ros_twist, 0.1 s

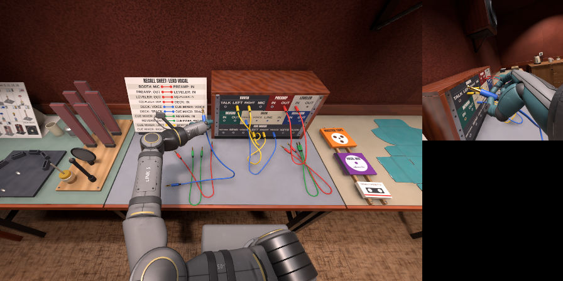R 475 180 295, 86 -27 -43, -16 -95 28, 1, tips 13 29 90, 15 48 92, 6 38 53. Base. Head 0 49. Camera 17 160 709, 66 0 -75, 0 -100 0

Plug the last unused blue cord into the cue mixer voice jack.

twist: {linear: {x: 0.068, y: -0.089, z: -0.190}, angular: {x: -0.16, y: 0.62, z: -0.11}}
gripper: {position: 0.000}
thumb: {thumb_x: 0.000, thumb_y: 0.000, thumb_z: 0.000}
index: {index_x: 0.000, index_y: 0.000, index_z: 0.000}
middle: {middle_x: 0.000, middle_y: 0.000, middle_z: 0.000}
cmd_vel: {linear: {x: 0.000, y: 0.000}, angular: {z: 0.00}}
head: {pan: 0.00, tilt: 0.00}
